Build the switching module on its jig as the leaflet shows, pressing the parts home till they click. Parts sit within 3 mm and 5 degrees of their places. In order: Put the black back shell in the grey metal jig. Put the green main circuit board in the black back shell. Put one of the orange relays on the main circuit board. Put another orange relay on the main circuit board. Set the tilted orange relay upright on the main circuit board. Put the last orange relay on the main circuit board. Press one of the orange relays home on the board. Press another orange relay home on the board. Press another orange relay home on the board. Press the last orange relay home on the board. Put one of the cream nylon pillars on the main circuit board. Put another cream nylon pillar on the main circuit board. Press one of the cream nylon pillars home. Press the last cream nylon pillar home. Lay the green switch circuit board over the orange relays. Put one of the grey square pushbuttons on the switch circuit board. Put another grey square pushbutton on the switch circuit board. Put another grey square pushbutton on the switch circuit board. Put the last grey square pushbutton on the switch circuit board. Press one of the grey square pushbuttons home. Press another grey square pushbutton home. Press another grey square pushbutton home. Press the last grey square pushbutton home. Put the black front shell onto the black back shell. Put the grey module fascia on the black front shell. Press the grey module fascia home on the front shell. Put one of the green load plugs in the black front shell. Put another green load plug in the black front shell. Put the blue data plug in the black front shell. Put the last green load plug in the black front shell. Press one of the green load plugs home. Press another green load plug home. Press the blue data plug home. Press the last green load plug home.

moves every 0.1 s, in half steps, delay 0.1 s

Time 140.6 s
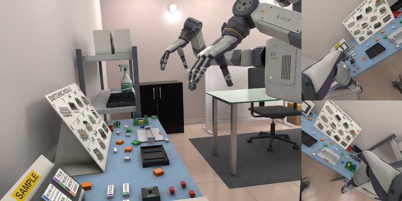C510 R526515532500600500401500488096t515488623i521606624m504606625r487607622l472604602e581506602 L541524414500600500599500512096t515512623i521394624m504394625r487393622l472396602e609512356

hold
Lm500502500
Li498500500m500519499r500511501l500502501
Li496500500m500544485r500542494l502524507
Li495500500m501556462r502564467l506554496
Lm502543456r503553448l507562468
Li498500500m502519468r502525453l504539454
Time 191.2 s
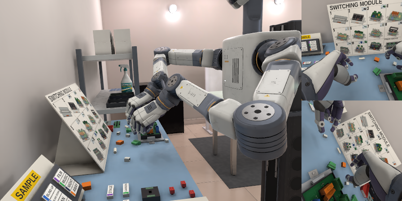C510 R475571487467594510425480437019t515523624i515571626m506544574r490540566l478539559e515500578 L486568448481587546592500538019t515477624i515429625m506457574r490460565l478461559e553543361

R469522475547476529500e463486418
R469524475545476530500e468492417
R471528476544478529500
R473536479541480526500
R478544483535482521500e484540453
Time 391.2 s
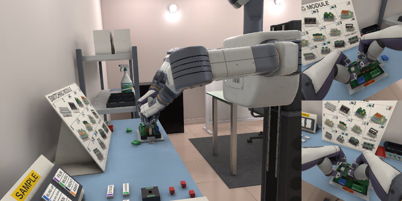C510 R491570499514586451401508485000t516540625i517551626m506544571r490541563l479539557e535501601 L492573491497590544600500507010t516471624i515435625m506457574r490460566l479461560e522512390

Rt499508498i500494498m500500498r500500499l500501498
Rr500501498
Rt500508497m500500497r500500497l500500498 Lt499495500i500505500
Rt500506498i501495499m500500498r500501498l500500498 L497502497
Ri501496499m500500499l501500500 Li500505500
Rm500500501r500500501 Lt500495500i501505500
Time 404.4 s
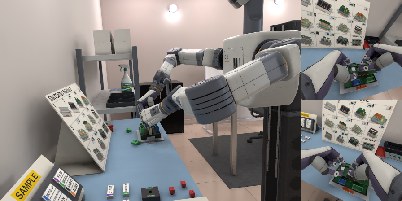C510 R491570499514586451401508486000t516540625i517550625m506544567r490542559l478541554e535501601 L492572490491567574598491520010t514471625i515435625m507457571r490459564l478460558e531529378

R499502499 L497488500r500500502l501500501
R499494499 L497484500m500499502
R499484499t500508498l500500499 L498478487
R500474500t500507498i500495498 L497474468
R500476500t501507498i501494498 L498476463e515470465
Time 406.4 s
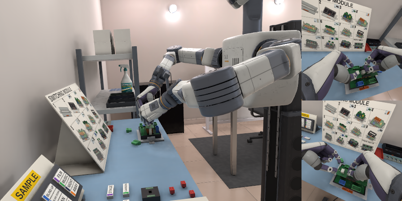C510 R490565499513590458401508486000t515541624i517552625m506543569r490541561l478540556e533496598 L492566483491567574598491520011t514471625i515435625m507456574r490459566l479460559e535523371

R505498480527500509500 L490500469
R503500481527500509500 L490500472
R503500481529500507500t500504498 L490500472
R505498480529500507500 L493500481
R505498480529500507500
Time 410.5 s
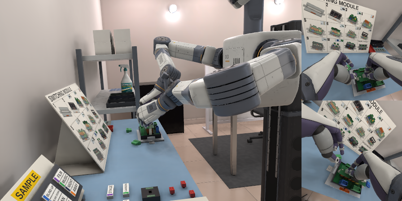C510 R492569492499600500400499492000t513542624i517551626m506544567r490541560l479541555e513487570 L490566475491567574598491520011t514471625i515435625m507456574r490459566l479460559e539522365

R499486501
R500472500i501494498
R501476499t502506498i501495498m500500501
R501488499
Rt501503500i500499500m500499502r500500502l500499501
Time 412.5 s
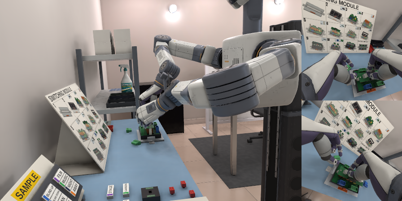C510 R492565492500600500400500492000t514538625i518549625m506543574r490540565l479539559e514484571 L489566476491567574598491520011t514471625i515435625m507456574r490459566l479460559e539522365

hold
hold
hold
hold
Rt501503499i500502500
hold
hold
Rt501504499i500501500
hold
hold
hold
hold
hold
Ri500502500
hold
hold
Rt501503499
hold
hold
Rt501504499m500500499
Ri500501500r500500499
hold
hold
Ri500502500
hold
hold
hold
hold
Rt501503499
hold
hold
Rt501504499
Rl500500499
Rm500500499
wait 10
Rt500503498
hold
Ri500502500
Rt501505499i501500500m500500499r500501498l500500499
R499498501t501505499i501501500m500500498r500500498
R488476508t501498500i500508501m500500499r500500499
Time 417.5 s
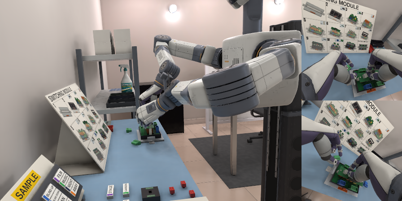C510 R492565492500600500400500492000t514538624i519549625m506544571r490541563l479539557e514484571 L489566476491567574598491520011t514471625i515435625m507456574r490459566l479460559e539522365

R473450521503500500500t500483501i499523503m500500502r500500502l500500501
R449446538506498500500t500472500i498536502m500500504l500500502e531472534
R429460554507498501500t500474500i497531500e533480541
R414474565507498501500t501485499r500500502l500500502
R407484570507500501500i499505497
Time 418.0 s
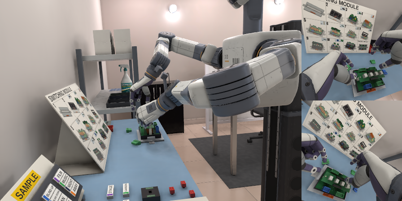C510 R477554502500600505400500491037t514511624i516583627m506543574r490541565l479539559e521480580 L489566475491567574598491520011t514471625i515435625m507456574r490459566l479460559e539522365

R406494571507500501500
R407500573510498501500t500501500i500499499
R406504574510498501500
R407508570509498502500e497508500
R406512571509500502500
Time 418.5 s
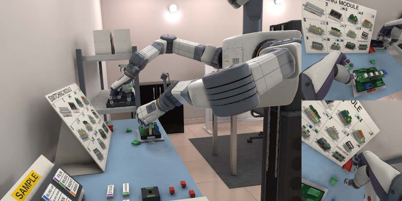C510 R452555521500599513401501490037t515511624i516583625m506543574r490540566l478539560e523483584 L489566476491567574598491520011t514471625i515435625m507456574r490459566l479460559e539522365

R407514570509500502500i499499500
R407520570509498502500
R408524568509498502500
R408528568509498502500
R410534567509498502500
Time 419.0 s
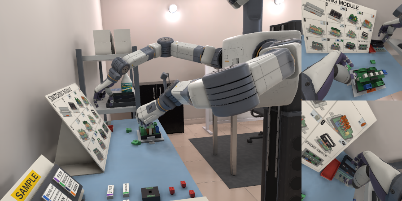C510 R428560539499598520401501489037t515511624i515582625m506544574r490540566l478539560e518489579 L489566476491567574598491520011t514471625i515435625m507456574r490459566l479460559e539522365

R415542564509498502500
R422550559509500502500
R438558544506500503500
R458560529
R478542515503500503500
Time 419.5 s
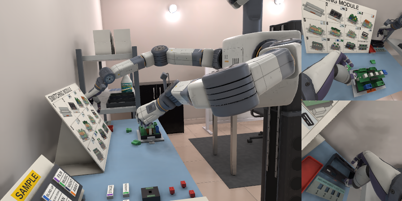C510 R410573552498597525401501488037t515511624i515582625m506544574r490540566l478539560e510502570 L489566476491567574598491520011t514471625i515435625m507456574r490459566l479460559e539522365

R493518505501500501500
hold
hold
R501510499
R500520500
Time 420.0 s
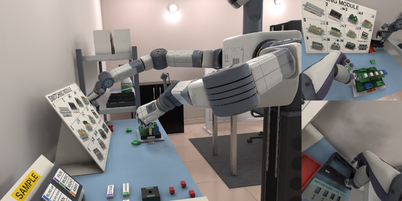C510 R409575553497597526401500488037t515511624i515582625m506544574r490540566l478539560e510504569 L489566476491567574598491520011t514471625i515435625m507456574r490459566l479460559e539522365

R501524499
R500522500
R500518500
R500516500
hold
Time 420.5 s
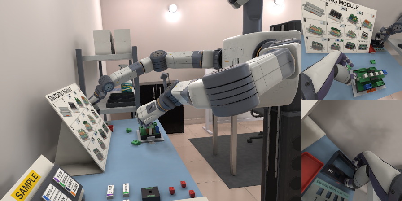C510 R409580553497597526401500488037t515511624i515582625m506544574r490540566l478539560e509506568 L489566476491567574598491520011t514471625i515435625m507456574r490459566l479460559e539522365

R500504500
R500500500
hold
Rt500505500i500495500
hold
Ri500495500
Rt500504500i500495500
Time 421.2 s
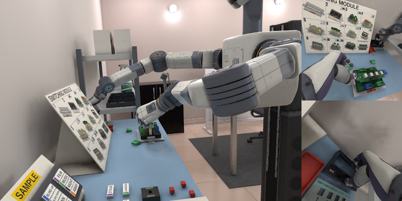C510 R409581553497597526401500488030t515515624i515577625m506544574r490540566l478539560e509507568 L489566476491567574598491520011t514471625i515435625m507456574r490459566l479460559e539522365

Ri500495500
Rt500504500i500495500
hold
Rt501511499i501490498m500500497r500500498l501500498
Rt502518497i503482496r500500497l501500497
Rt502520496i503481495m500500497
R500496500t502521495i503480495m500500497r500500497l501500497
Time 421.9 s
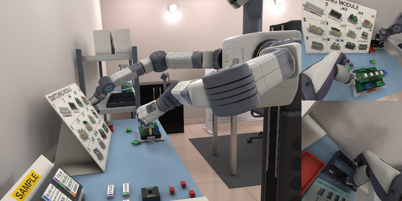C510 R409581553497597526401500488026t515518624i515574625m506544572r490540564l479539558e509507568 L489566476491567574598491520011t514471625i515435625m507456574r490459566l479460559e539522365

R501474499i502480495m500500497r500500497
R503444497m500500497l500500498
R508418494m500500497r499500497l500500498
R518404489e517438520
R530400482m500500497r500500497l500501498
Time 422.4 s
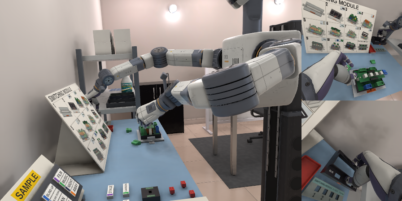C510 R411567552497597526401500488025t515518624i516573625m507544567r490540560l479539554e511498571 L489566476491567574598491520011t514471625i515435625m507456574r490459566l479460559e539522365

R541398473
R553404465m500500497r500501498l500501498
R560410460
R570420456
R577426451m500501499r500501499l500501499
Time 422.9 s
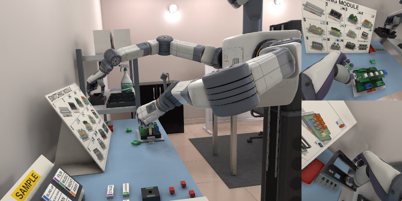C510 R425542543496596526401500488025t515518624i516573625m507544564r490541557l479541552e520482579 L489566476491567574598491520011t514471625i515435625m507456574r490459566l479460559e539522365

R582436445
R584446444e532456510
R589456440r499501499
R593464439
R595474437
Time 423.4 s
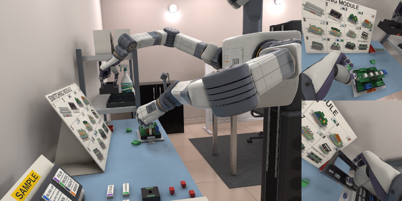C510 R448529529496596526401499488026t515518624i516573625m507545563r490542556l478542551e528472583 L489566475491567574598491520011t514471625i515435625m507456574r490459566l479460559e539522365

R596484436
R597496434
R596508436e503472481
R592526437e496476475
R590542439e486482468
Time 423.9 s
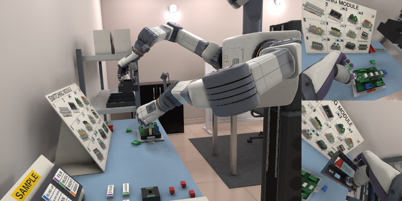C510 R471528515496596526401499488026t515518624i516573625m507545563r490542556l478542551e530467581 L489566476491567574598491520011t514471625i515435625m507456574r490459566l479460559e539522365

R582562445e475494462
R570576453
R553590465
R536592476
R521588486
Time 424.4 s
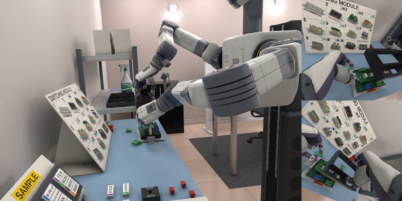C510 R490549502497596526401500488026t515518624i516573625m507545563r490542556l478542551e521468569 L489566475491567574598491520011t514471625i515435625m507456574r490459566l479460559e539522365

R511574494
R504542498
R501514499
hold
hold
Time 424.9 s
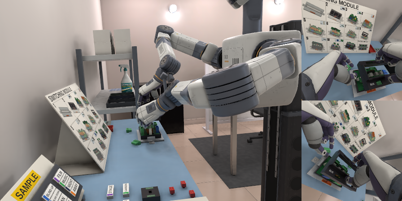C510 R491559501497597526401500488026t515518624i516573625m507545563r490542556l478542551e517473566 L489566476491567574598491520011t514471625i515435625m507456574r490459566l479460559e539522365

R499502501501500499500
R496506502
R497516500
R500524500e491510489
R500530500e489510488
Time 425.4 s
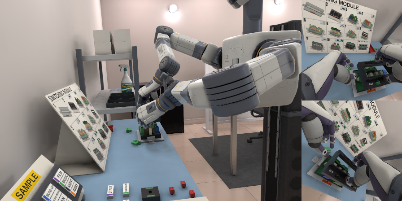C510 R491562502497596527401501488026t515518624i516573625m507545563r490542556l478542551e516474565 L489566476491567574598491520011t514471625i515435625m507456574r490459566l479460559e539522365

R500530500
R500532500
R500530500
R500530500
R500530500
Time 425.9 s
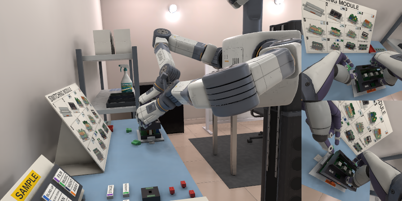C510 R491569502497596526401501488026t515518624i516573625m507545563r490542556l478542551e513478563 L489566476491567574598491520011t514471625i515435625m507456574r490459566l479460559e539522365

R500522500
R500512500
hold
hold
hold
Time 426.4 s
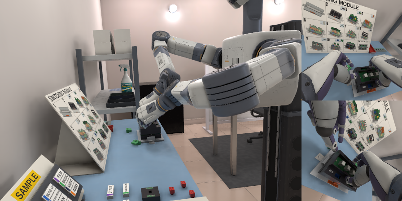C510 R491573502497596526401501488026t515518624i516573625m507545563r490542556l478542551e512481562 L489566476491567574598491520011t514471625i515435625m507456574r490459566l479460559e539522365

R500506500
R500514500
R500516500t503521496r500501500
R500518500e493524502
R499524501e493534505
R500528503t502521496e493536505
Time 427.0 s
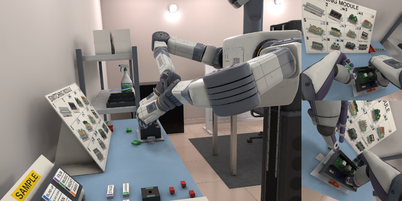C510 R491574501496596526401499488026t514518624i515573625m507545563r490543556l478542551e511484563 L490565475491567574598491520011t514471625i515435625m507456574r490459566l479460559e539522365

R500530503501500499500e492528500
R500532503
hold
hold
hold
